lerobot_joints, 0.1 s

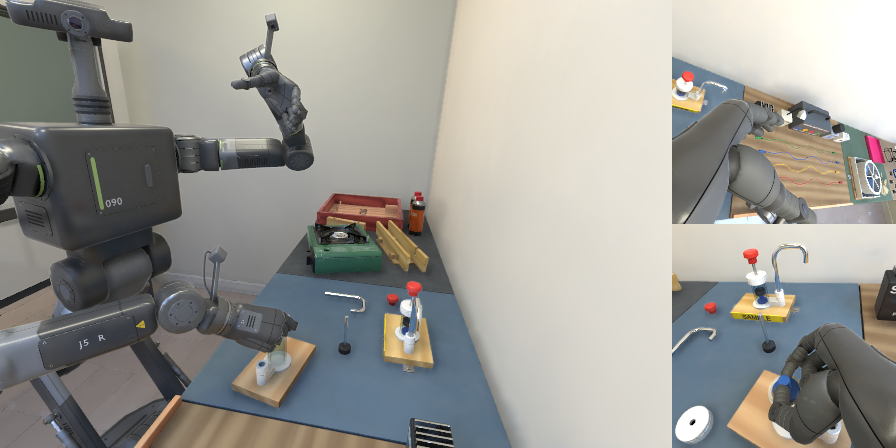R joints 48 39 -68 105 47 -36 68, 464 2 908, -11 68 -72, 98 19 3, 2, tips 18 34 106, 18 57 109, 6 45 63, -10 43 56, -22 42 51. L joints 90 40 -38 119 79 -84 131, 415 53 1359, 15 -94 -30, -89 -26 38, 96, tips 15 12 123, 21 -106 124, 4 -106 125, -13 -107 122, -28 -104 102. Torso joints 336. Base. Camera 767 -464 1327, -35 88 -32, 92 38 4
{"right_j1.pos": 48.3, "right_j2.pos": 38.8, "right_j3.pos": -68.4, "right_j4.pos": 105.0, "right_j5.pos": 47.1, "right_j6.pos": -35.5, "right_j7.pos": 68.4, "right_grip.pos": 2, "right_thumb_x.pos": 17.8, "right_thumb_y.pos": 33.6, "right_thumb_z.pos": 106.4, "right_index_x.pos": 18.3, "right_index_y.pos": 56.9, "right_index_z.pos": 108.6, "right_middle_x.pos": 6.3, "right_middle_y.pos": 44.7, "right_middle_z.pos": 62.7, "right_ring_x.pos": -9.9, "right_ring_y.pos": 43.3, "right_ring_z.pos": 55.6, "right_little_x.pos": -21.7, "right_little_y.pos": 41.5, "right_little_z.pos": 50.9, "left_j1.pos": 90.1, "left_j2.pos": 40.2, "left_j3.pos": -38.1, "left_j4.pos": 119.0, "left_j5.pos": 79.0, "left_j6.pos": -84.0, "left_j7.pos": 131.3, "left_grip.pos": 100, "left_thumb_x.pos": 15.0, "left_thumb_y.pos": 12.0, "left_thumb_z.pos": 123.1, "left_index_x.pos": 21.1, "left_index_y.pos": -105.6, "left_index_z.pos": 124.2, "left_middle_x.pos": 4.0, "left_middle_y.pos": -106.2, "left_middle_z.pos": 125.3, "left_ring_x.pos": -12.6, "left_ring_y.pos": -106.9, "left_ring_z.pos": 121.5, "left_little_x.pos": -28.1, "left_little_y.pos": -104.4, "left_little_z.pos": 102.2, "t1.pos": 335.8, "forward.pos": 0.0, "left.pos": 0.0, "turn_left.pos": 0.0}

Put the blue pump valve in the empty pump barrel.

{"right_j1.pos": 47.9, "right_j2.pos": 38.6, "right_j3.pos": -68.5, "right_j4.pos": 104.6, "right_j5.pos": 46.9, "right_j6.pos": -35.1, "right_j7.pos": 68.2, "right_grip.pos": 0, "right_thumb_x.pos": 17.9, "right_thumb_y.pos": 40.5, "right_thumb_z.pos": 102.9, "right_index_x.pos": 19.5, "right_index_y.pos": 48.2, "right_index_z.pos": 103.9, "right_middle_x.pos": 6.3, "right_middle_y.pos": 44.7, "right_middle_z.pos": 62.6, "right_ring_x.pos": -10.0, "right_ring_y.pos": 43.6, "right_ring_z.pos": 55.4, "right_little_x.pos": -21.4, "right_little_y.pos": 41.5, "right_little_z.pos": 51.0, "left_j1.pos": 90.1, "left_j2.pos": 40.2, "left_j3.pos": -38.1, "left_j4.pos": 119.0, "left_j5.pos": 79.0, "left_j6.pos": -84.0, "left_j7.pos": 131.3, "left_grip.pos": 100, "left_thumb_x.pos": 15.0, "left_thumb_y.pos": 11.9, "left_thumb_z.pos": 123.1, "left_index_x.pos": 21.1, "left_index_y.pos": -105.6, "left_index_z.pos": 124.2, "left_middle_x.pos": 4.0, "left_middle_y.pos": -106.2, "left_middle_z.pos": 125.3, "left_ring_x.pos": -12.6, "left_ring_y.pos": -106.9, "left_ring_z.pos": 121.5, "left_little_x.pos": -28.2, "left_little_y.pos": -104.4, "left_little_z.pos": 102.2, "t1.pos": 335.8, "forward.pos": 0.0, "left.pos": 0.1, "turn_left.pos": 0.0}
